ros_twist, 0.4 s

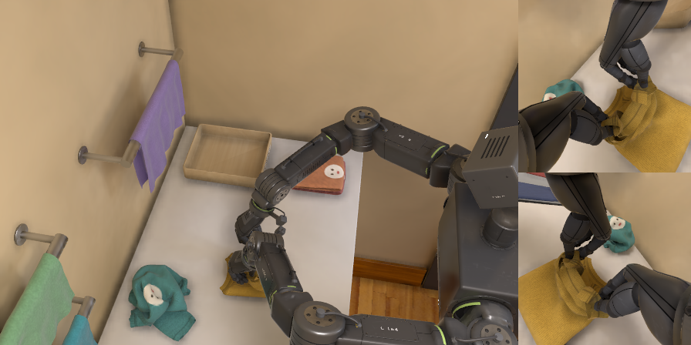R 572 -120 884, -24 -1 -97, 88 42 -22, 0, tips 13 32 105, 18 44 106, 4 45 106, -11 38 102, -23 40 92. L 565 -28 885, -23 -3 -97, -94 24 22, 0, tips 12 -35 104, 18 -47 107, 3 -48 105, -10 -40 103, -23 -42 92. Base. Camera 395 707 2121, 13 -65 -75, -98 -19 0

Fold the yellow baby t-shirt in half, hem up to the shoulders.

right_twist: {linear: {x: 0.038, y: 0.002, z: -0.062}, angular: {x: -0.03, y: 0.04, z: 0.01}}
right_gripper: {position: 0.000}
right_thumb: {thumb_x: 0.000, thumb_y: 0.000, thumb_z: 0.000}
right_index: {index_x: 0.000, index_y: 0.000, index_z: 0.000}
right_middle: {middle_x: 0.000, middle_y: 0.000, middle_z: 0.000}
right_ring: {ring_x: 0.000, ring_y: 0.000, ring_z: 0.000}
right_little: {little_x: 0.000, little_y: 0.000, little_z: 0.000}
left_twist: {linear: {x: 0.038, y: 0.003, z: -0.063}, angular: {x: 0.01, y: 0.06, z: -0.01}}
left_gripper: {position: 0.000}
left_thumb: {thumb_x: 0.000, thumb_y: 0.000, thumb_z: 0.000}
left_index: {index_x: 0.000, index_y: 0.000, index_z: 0.000}
left_middle: {middle_x: 0.000, middle_y: 0.000, middle_z: 0.000}
left_ring: {ring_x: 0.000, ring_y: 0.000, ring_z: 0.000}
left_little: {little_x: 0.000, little_y: 0.000, little_z: 0.000}
cmd_vel: {linear: {x: 0.000, y: 0.000}, angular: {z: 0.000}}
